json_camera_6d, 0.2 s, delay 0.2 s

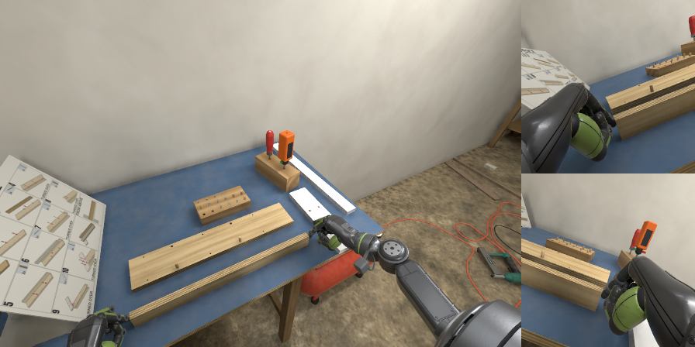R 155 190 737, -59 42 69, -37 -90 24, 0, tips 21 44 81, 17 50 125, 6 44 75, -10 40 66, -22 39 59. L -310 336 560, 17 20 97, 37 90 -25, 0, tips 21 -44 80, 18 -46 124, 6 -44 75, -10 -40 66, -22 -38 59. Base. Camera 1448, 0 -78 -63
{"right": {"position": [0.155, 0.190, 0.737], "rotation": [-0.719, 0.112, -0.686, -0.366, -0.900, 0.237], "gripper": 0.000, "thumb": [0.021, 0.044, 0.081], "index": [0.017, 0.050, 0.125], "middle": [0.006, 0.044, 0.075], "ring": [-0.010, 0.040, 0.066], "little": [-0.022, 0.039, 0.059]}, "left": {"position": [-0.310, 0.336, 0.560], "rotation": [0.915, -0.398, -0.075, 0.369, 0.895, -0.249], "gripper": 0.000, "thumb": [0.021, -0.044, 0.080], "index": [0.018, -0.046, 0.124], "middle": [0.006, -0.044, 0.075], "ring": [-0.010, -0.040, 0.066], "little": [-0.022, -0.038, 0.059]}, "base": [0.000, 0.000, 0.000]}

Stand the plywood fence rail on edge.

{"right": {"position": [0.163, 0.180, 0.734], "rotation": [-0.714, 0.092, -0.694, -0.384, -0.880, 0.279], "gripper": 0.000, "thumb": [0.021, 0.044, 0.081], "index": [0.018, 0.046, 0.124], "middle": [0.006, 0.043, 0.075], "ring": [-0.010, 0.040, 0.066], "little": [-0.022, 0.039, 0.059]}, "left": {"position": [-0.320, 0.331, 0.552], "rotation": [0.904, -0.420, -0.080, 0.382, 0.878, -0.289], "gripper": 0.000, "thumb": [0.021, -0.044, 0.081], "index": [0.018, -0.047, 0.124], "middle": [0.006, -0.043, 0.075], "ring": [-0.010, -0.040, 0.067], "little": [-0.022, -0.038, 0.060]}, "base": [0.000, 0.000, 0.000]}
